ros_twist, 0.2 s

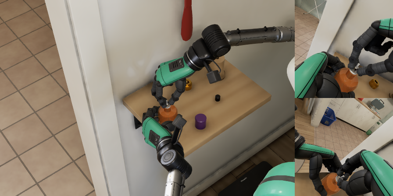R 500 -40 95, 7 10 -99, 75 65 12, 3, tips 14 37 124, 24 56 126, 6 54 125, -10 43 56, -22 42 51. L 504 -40 39, 19 -90 -40, -98 -20 -2, 44, tips 16 -14 124, 21 -72 125, 4 -74 126, -12 -74 122, -27 -89 109. Camera -20 659 1083, 43 -51 -74, -80 -59 -6

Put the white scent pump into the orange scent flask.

right_twist: {linear: {x: 0.002, y: 0.000, z: 0.004}, angular: {x: 0.00, y: 0.00, z: 0.00}}
right_gripper: {position: 0.000}
right_thumb: {thumb_x: 0.000, thumb_y: -0.032, thumb_z: 0.012}
right_index: {index_x: 0.008, index_y: 0.022, index_z: 0.008}
right_middle: {middle_x: 0.000, middle_y: 0.004, middle_z: 0.007}
right_ring: {ring_x: 0.005, ring_y: 0.000, ring_z: 0.000}
right_little: {little_x: 0.000, little_y: 0.000, little_z: 0.000}
left_twist: {linear: {x: 0.000, y: 0.000, z: 0.000}, angular: {x: 0.00, y: 0.00, z: 0.00}}
left_gripper: {position: 0.030}
left_thumb: {thumb_x: 0.000, thumb_y: 0.000, thumb_z: 0.000}
left_index: {index_x: 0.000, index_y: 0.000, index_z: 0.000}
left_middle: {middle_x: 0.000, middle_y: 0.000, middle_z: 0.000}
left_ring: {ring_x: 0.000, ring_y: 0.000, ring_z: 0.000}
left_little: {little_x: 0.000, little_y: 0.000, little_z: 0.000}
